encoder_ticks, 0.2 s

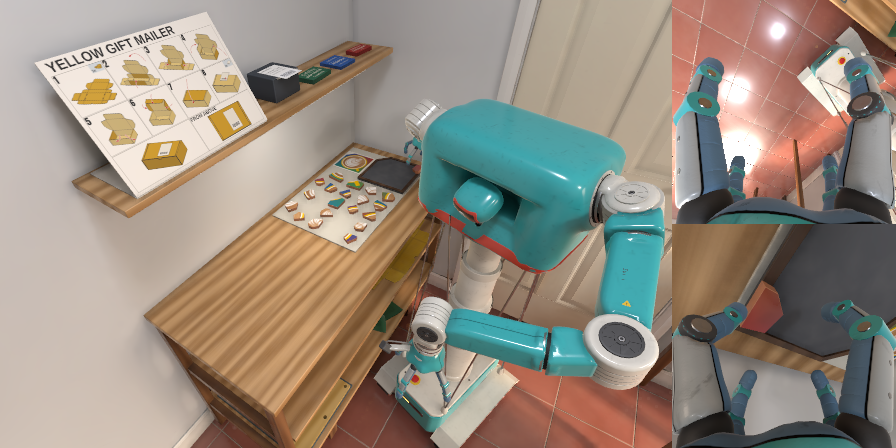R joints -38 -8 110 103 46 -95 -30, -300 -550 900, 5 -27 -96, 13 -95 28, 89, tips 0 -51 123, 51 0 123, 0 51 123, -51 0 123. L joints 71 38 -78 92 -101 79 -23, 462 139 952, 0 0 -100, 0 -100 0, 126, tips 0 73 123, 73 0 123, 0 -73 123, -73 0 123. Torso joints 557. Base. Camera 851 364 1797, -45 -60 -66, -77 63 -5
1615,1953,3300,3219,2575,964,1710,89,0,-51,123,51,0,123,0,51,123,-51,0,123,2856,2485,1163,3090,897,2952,1791,126,0,73,123,73,0,123,0,-73,123,-73,0,123,557,0,0,2048

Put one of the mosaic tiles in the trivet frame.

1637,1938,3330,3216,2595,998,1669,89,0,-51,123,52,0,123,0,51,123,-52,0,123,2855,2484,1163,3089,896,2951,1790,126,0,73,123,73,0,123,0,-73,123,-73,0,123,558,0,0,2048
